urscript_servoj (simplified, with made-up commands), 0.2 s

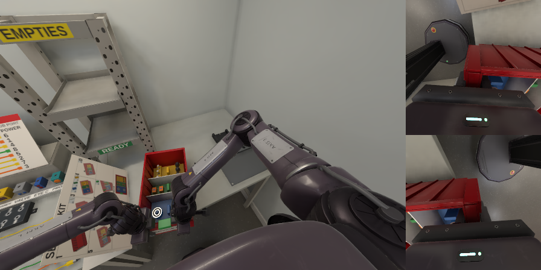R joints 78 17 -123 109 -49 -25 99, 302 -9 76, 5 15 -99, -97 24 -1, 23. L joints 63 44 -103 109 -58 -23 44, 331 113 76, -3 -16 -99, 97 -24 1, 23. Torso joints 926. Base. Head -24 45. Camera 128 -33 784, 64 -29 -71, -41 -91 0
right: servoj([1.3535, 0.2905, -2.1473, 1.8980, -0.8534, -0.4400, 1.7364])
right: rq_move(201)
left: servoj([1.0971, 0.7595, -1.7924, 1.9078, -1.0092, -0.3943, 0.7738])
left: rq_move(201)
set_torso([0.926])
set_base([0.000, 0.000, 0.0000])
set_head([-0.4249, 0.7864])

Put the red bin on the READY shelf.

right: servoj([1.3495, 0.2807, -2.1472, 1.9073, -0.8651, -0.4660, 1.7628])
right: rq_move(254)
left: servoj([1.0955, 0.7632, -1.7958, 1.9163, -0.9986, -0.4093, 0.7628])
left: rq_move(254)
set_base([0.000, 0.000, 0.0003])
set_head([-0.4223, 0.7864])
